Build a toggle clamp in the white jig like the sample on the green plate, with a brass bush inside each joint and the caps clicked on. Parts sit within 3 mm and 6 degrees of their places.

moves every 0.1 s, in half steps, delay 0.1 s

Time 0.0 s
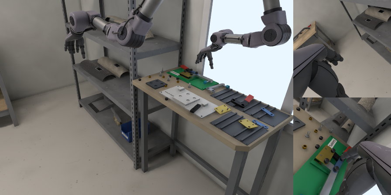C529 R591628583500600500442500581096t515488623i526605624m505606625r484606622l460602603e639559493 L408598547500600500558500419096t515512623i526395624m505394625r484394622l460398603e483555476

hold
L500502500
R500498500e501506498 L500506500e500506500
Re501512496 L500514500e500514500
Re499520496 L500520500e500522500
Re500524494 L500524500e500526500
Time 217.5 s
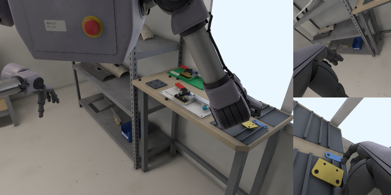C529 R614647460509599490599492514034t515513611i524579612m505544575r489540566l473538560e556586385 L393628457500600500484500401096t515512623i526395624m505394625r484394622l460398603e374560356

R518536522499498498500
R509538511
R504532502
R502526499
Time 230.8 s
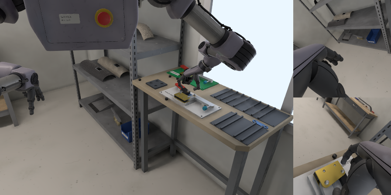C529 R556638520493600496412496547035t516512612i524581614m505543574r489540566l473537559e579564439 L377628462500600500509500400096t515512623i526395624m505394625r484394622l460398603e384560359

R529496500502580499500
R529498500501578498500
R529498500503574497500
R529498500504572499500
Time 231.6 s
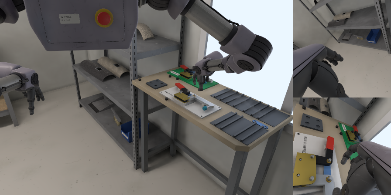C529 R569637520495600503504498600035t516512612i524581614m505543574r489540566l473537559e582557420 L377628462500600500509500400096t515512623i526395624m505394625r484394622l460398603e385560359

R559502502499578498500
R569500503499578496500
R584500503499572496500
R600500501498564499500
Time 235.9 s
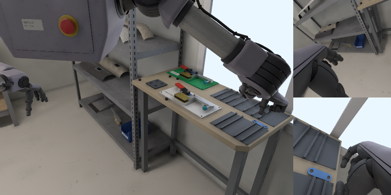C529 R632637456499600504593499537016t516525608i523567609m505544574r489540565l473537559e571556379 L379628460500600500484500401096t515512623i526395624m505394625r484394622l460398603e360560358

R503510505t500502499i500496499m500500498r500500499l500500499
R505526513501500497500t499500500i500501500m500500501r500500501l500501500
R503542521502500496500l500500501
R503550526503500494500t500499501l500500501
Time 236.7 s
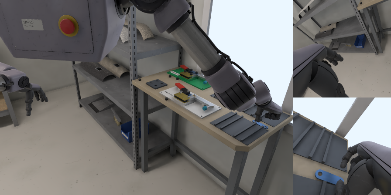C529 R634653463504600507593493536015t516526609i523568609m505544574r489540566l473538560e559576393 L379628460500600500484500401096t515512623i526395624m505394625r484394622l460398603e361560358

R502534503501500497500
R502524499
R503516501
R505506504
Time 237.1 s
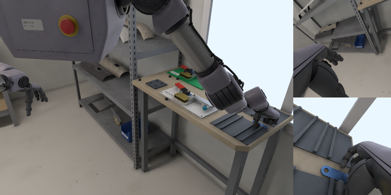C529 R634658464505600508593492536015t516526608i523568609m505544574r489540566l473538560e556578399 L379628460500600500484500401096t515512623i526395624m505394625r484394622l460398603e360560358

R507502505
R507502505
R508502507
R508502507t500499500
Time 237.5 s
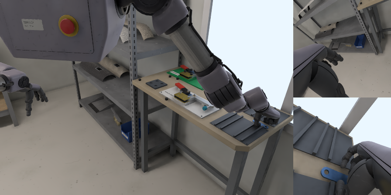C529 R636658465505600508593492536015t516526608i523568609m505544574r489540566l473538560e556579401 L379628460500600500484500401096t515512623i526395624m505394625r484394622l460398603e360560358

R506504503498500501500
R503504501496500505500
R501506497493500508500
R499506498493500508500t499499501
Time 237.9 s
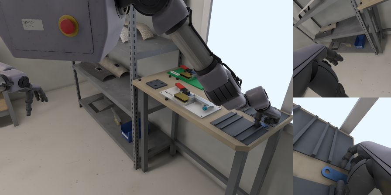C529 R637659466502600505593496536016t516525607i523568609m505544574r489540566l473538560e557578405 L379628460500600500484500401096t515512623i526395624m505394625r484394622l460398603e360560358

R498506497494500506500
Ri500500501
Rt499500501
hold
Rt500500501
Ri500497501
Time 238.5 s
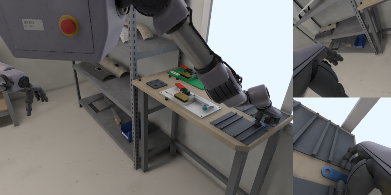C529 R637659466499600503593499536015t515525608i523567609m505544574r489540566l473538560e557578406 L379628460500600500484500401096t515512623i526395624m505394625r484394622l460398603e360560358

R495506496501500502500t501500500i499496501
R493508495i499496501
R493508495i500496501
R493506495t500499500i500496500
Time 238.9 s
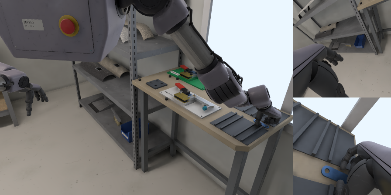C529 R637659465499600504593500536012t516526608i522563609m505544574r489540566l473538560e557578406 L379628460500600500484500401096t515512623i526395624m505394625r484394622l460398603e360560358

Ri500496500
Ri499495500
Rt499499501i500499500
Rt500503500i500497498m500500498r500500499l500500498
R496506498i500498498m500500497r500500497
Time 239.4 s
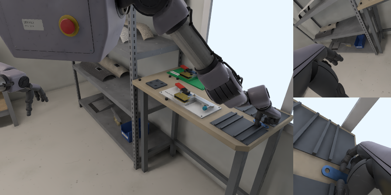C529 R636659465499600504593500536010t516527607i522559609m505544574r489540566l473538560e557578405 L379628460500600500484500401096t515512623i526395624m505394625r484394622l460398603e360560358

Rt500505499i500496498m500500497l500500497
Ri500495498m500500497r500500497
Rt500505499i499493498m500500497r500500497l500500498
Rt500506499i499493497m500500497r500500497l500500498
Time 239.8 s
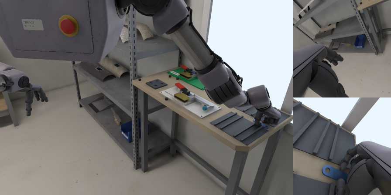C529 R636659465499600503593500536009t516528607i522560609m505544571r489540563l473538557e557578405 L379628460500600500484500401096t515512623i526395624m505394625r484394622l460398603e360560358

R500500500
R497502499t501508498i500492496m500500497r500501498l500501498
R499504498t501510497i499490496m500500497r500501498l500501498
Ri499490495m500500497r500501498
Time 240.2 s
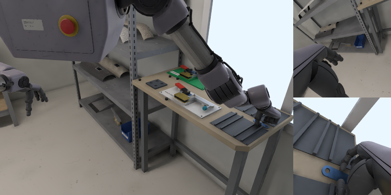C529 R636659465499600503593500536009t516528608i522559610m505544567r489540560l473538554e557578405 L379628460500600500484500401096t515512623i526395624m505394625r484394622l460398603e360560358

R499502498t501511496i499489495m500501498r500501498l500501498
R496500498
R496496498
R499490498t502512495i499489494m500501499r500501499l500501499
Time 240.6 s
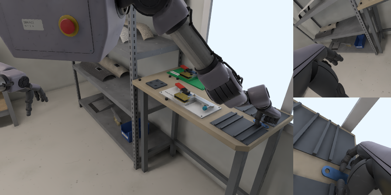C529 R636659465499600503593500536009t515528609i522559610m505544564r488542557l472539552e557578405 L379628460500600500484500401096t515512623i526395624m505394625r484394622l460398603e360560358

R501486502497500499500
R501478502
R501470502497500499500
R500472500497500499500
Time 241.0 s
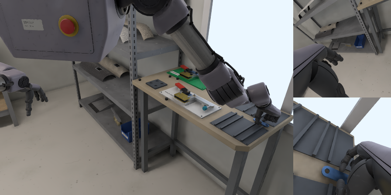C529 R636656465499600502593500536009t515528609i522559611m505545563r488543556l472540551e558577402 L379628460500600500484500401096t515512623i526395624m505394625r484394622l460398603e360560358

hold
hold
hold
R498496504
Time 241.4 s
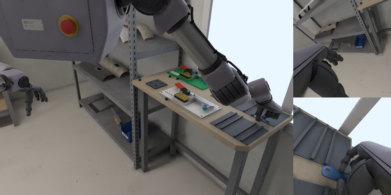C529 R635652465499600501593500536009t515528609i522559611m505545563r488543556l472540551e560575400 L379628460500600500484500401096t515512623i526395624m505394625r484394622l460398603e360560358

R479480519
R456464540
R430460562
R413468574
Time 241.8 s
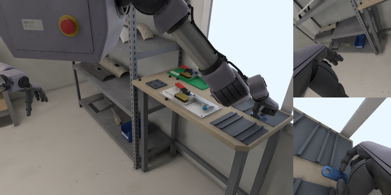C529 R631648469500600501593500536009t515528609i522559611m505545563r488543556l472540551e559576398 L379628460500600500484500401096t515512623i526395624m505394625r484394622l460398603e360560358

R404480581501500502500
R403490584502502503500
R401498585
R400500586
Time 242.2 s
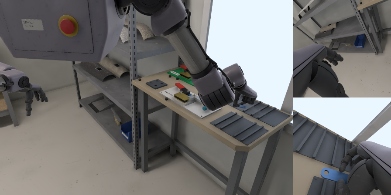C529 R612643485499600502594500535009t515528609i522558611m505545563r488543556l472540551e550583404 L379628460500600500484500401096t515512623i526395624m505394625r484394622l460398603e361560358

R401502585501500502500
R401500588
R400500586503502501500
R401500585
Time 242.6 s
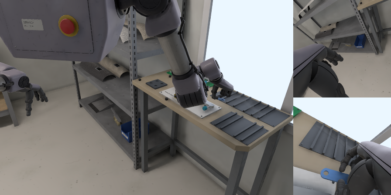C529 R591644504498600502594501535009t515528609i522558611m505545563r488543556l472540551e534590419 L379628460500600500484500401096t515512623i526395624m505394625r484394622l460398603e361560358

R412502575
R424500565501500502500
R440500551
R454500541
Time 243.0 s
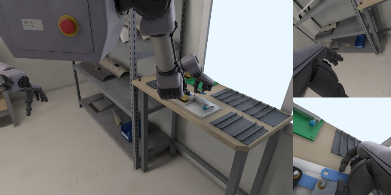C529 R570643521497600504594501534009t515528609i522559611m505545563r488543556l472540551e517590435 L379628460500600500484500401096t515512623i526395624m505394625r484394622l460398603e361560358

R466500529
R479500519
R491500508
R497500502
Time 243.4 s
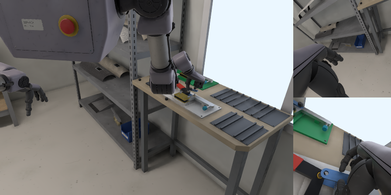C529 R564643526497600504594501534009t515528609i522559611m505545563r488543556l472540551e514589439 L379628460500600500484500401096t515512623i526395624m505394625r484394622l460398603e361560358

Rt504512495m500500499
hold
R500500500503500501500
R502500499514502508500
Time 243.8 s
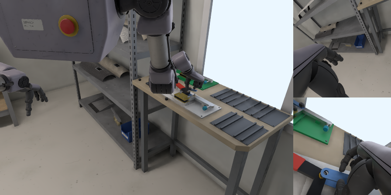C529 R564643527497600504594501534009t516528609i522559611m505545562r488543556l472540551e514589439 L379628460500600500484500401096t515512623i526395624m505394625r484394622l460398603e360560358

R502500496526502513500
R504498495529502513500
R501498497525502511500
R500498500
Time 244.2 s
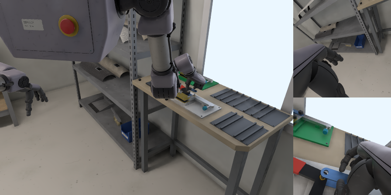C529 R564643527490598518594503533009t516528609i522559611m505545562r488543556l472540551e516591433 L379628459500600500484500401096t515512623i526395624m505394625r484394622l460398603e360560358

R500498500505500501500
R500498500
hold
hold
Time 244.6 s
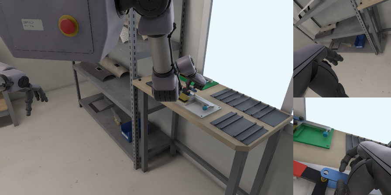C529 R564643527488596525594503533009t516528609i522559611m505545562r488543556l472540551e516592430 L379628460500600500484500401096t515512623i526395624m505394625r484394622l460398603e360560358

R500504500501498502500
R502510499501494502500
R501512497501492502500
R501512497501494502500
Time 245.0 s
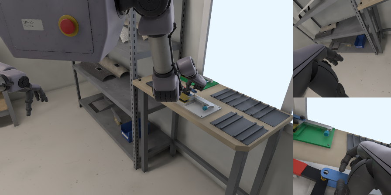C529 R564645526486596525593504536009t516528609i522559611m505545562r488543556l472540551e517592429 L379628460500600500484500401096t515512623i526395624m505394625r484394622l460398603e360560358

R500510500501496502500
R500510500
R500508500
R500508500
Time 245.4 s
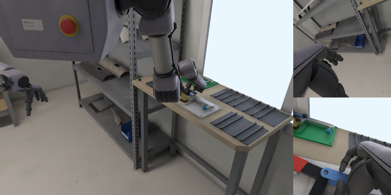C529 R564647526485596525592504538009t516528609i522559611m505545562r488543556l472540551e518592429 L379628460500600500484500401096t515512623i526395624m505394625r484394622l460398603e360560358

R500508500
R500498500
hold
hold
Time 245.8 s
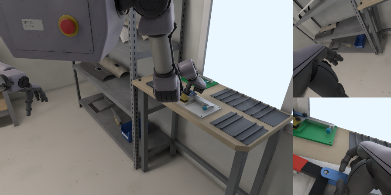C529 R564647527485596525592504538009t516528609i522559611m505545562r488543556l472540551e517592429 L379628460500600500484500401096t515512623i526395624m505394625r484394622l460398603e360560358

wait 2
R500500500
R500498500
R500488500
R500480500
R500484500
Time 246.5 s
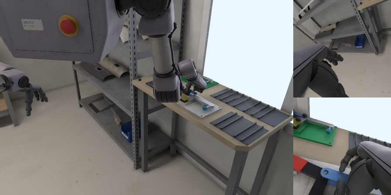C529 R564645526485596525592504538009t516528609i522559611m505545562r488543556l472540551e518592428 L379628460500600500484500401096t515512623i526395624m505394625r484394622l460398603e360560358

hold
hold
hold
R500496500
R498492501503500501500
